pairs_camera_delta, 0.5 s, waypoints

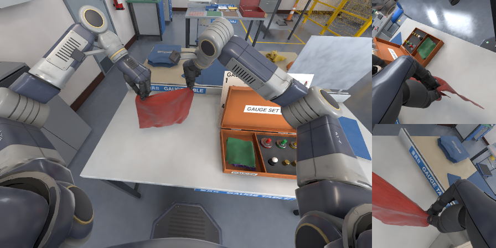R 16 -161 547, 0 61 79, -38 -73 57, 0, tips 12 39 125, 19 51 126, 8 48 124, -10 43 56, -22 42 51. L -168 -107 496, 0 61 79, -90 -34 26, 0, tips 13 -41 124, 20 -53 126, 6 -47 124, -10 -43 56, -22 -42 51. Base. Head 5 52. Camera 607, 0 -61 -79

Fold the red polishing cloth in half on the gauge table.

R: position x=+2 y=-11 z=-4 rotation rx=+0.0 ry=+0.2 rz=+0.0 thumb thumb_x=+6 thumb_y=+28 thumb_z=-12 index index_x=+0 index_y=-16 index_z=-7 middle middle_x=-3 middle_y=-9 middle_z=-5 ring ring_x=+0 ring_y=+0 ring_z=+0 little little_x=+1 little_y=-1 little_z=+1 | L: position x=+0 y=-8 z=-4 rotation rx=-0.1 ry=-0.1 rz=+0.1 thumb thumb_x=+5 thumb_y=-26 thumb_z=-12 index index_x=+0 index_y=+17 index_z=-7 middle middle_x=-1 middle_y=+10 middle_z=-6 ring ring_x=+0 ring_y=+0 ring_z=+0 little little_x=+0 little_y=+0 little_z=+0 | base forward=+0 left=+0 turn_left=+0.0
